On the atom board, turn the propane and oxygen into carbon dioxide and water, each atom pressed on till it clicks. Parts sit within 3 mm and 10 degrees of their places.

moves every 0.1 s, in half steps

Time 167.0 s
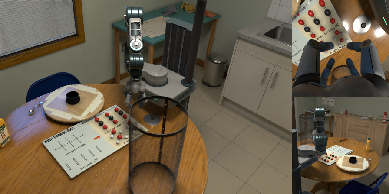C538 R489737534500600499584500445060t500460657i539500658m500539657r460500658e483638596

R513482506502498498500
hold
hold
hold
hold
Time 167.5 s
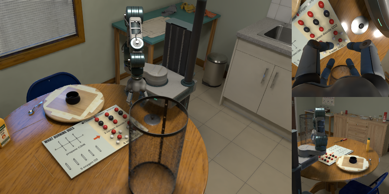C538 R491736534500600500584500446060t500460657i539500658m500539657r460500658e483637598

hold
hold
hold
hold
hold
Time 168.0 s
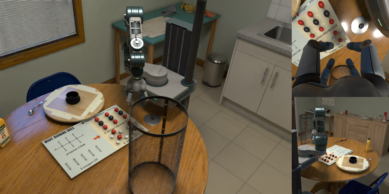C538 R491736534500600500584500446060t500460657i539500658m500539657r460500658e483637598

done
